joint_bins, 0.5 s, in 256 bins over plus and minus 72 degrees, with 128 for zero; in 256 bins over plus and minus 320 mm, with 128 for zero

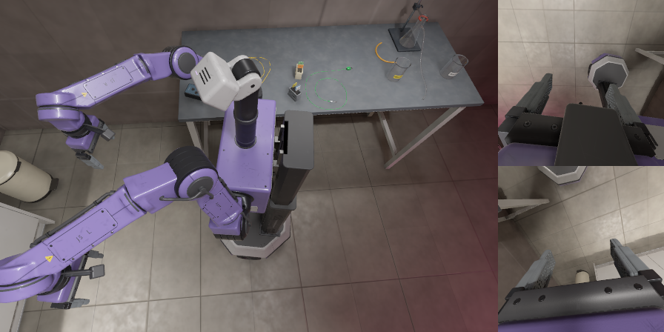R joints 139 -10 60 50 109 121 -171, 485 77 293, 0 0 -100, 0 100 0, 94. L joints 170 -11 -41 95 46 -102 -10, 403 429 295, 0 0 -100, 0 -100 0, 94. Torso joints 674. Base. Camera 17 411 998, 2 -42 -91, -100 -9 2

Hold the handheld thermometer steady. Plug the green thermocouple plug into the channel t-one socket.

127 128 128 127 128 128 127 255 127 128 128 127 128 128 129 255 128 129 128 124
